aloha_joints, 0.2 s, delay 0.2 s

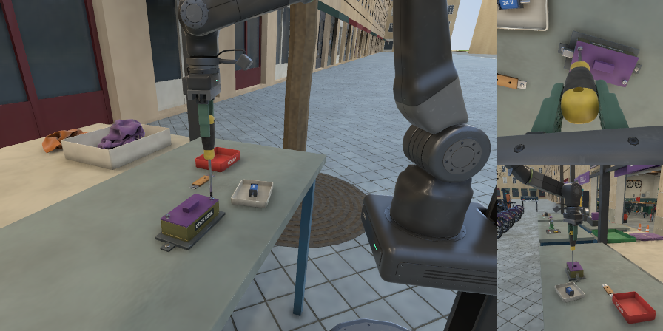R joints -11 30 77 0 73 6, 565 32 231, 0 0 -100, -9 100 0, 31. Torso joints 478. Base. Camera 364 643 404, 16 -91 -38, -99 -17 0
[-0.194, 0.518, 1.345, -0.005, 1.273, 0.110, 0.28, 0.478, 0.000, 0.000, 0.000]

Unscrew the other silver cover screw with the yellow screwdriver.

[-0.192, 0.515, 1.350, -0.007, 1.272, 1.031, 0.00, 0.478, 0.000, 0.000, 0.000]
